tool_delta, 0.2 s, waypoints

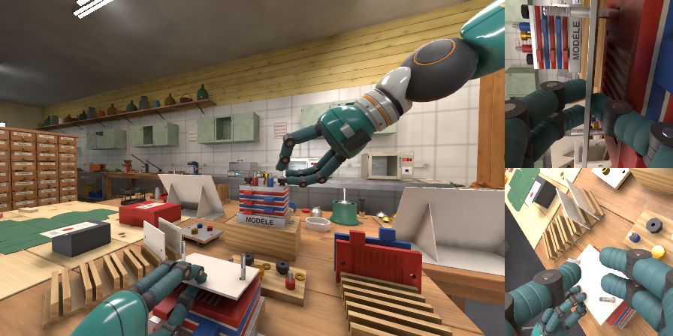R 67 12 322, -71 56 43, 70 62 35, 14, tips 0 -14 143, 12 16 145, -12 16 145. L -93 187 256, 36 11 93, -5 99 -10, 0, tips 0 8 145, 12 -8 146, -12 -8 146. Base. Head 1 1. Camera 293, 0 3 100, 100 0 0

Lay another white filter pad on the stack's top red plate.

R509590462497496573511t500493503i500504502m500504502 L500498500499500500505t500504501i500496500m500496500 B500500500
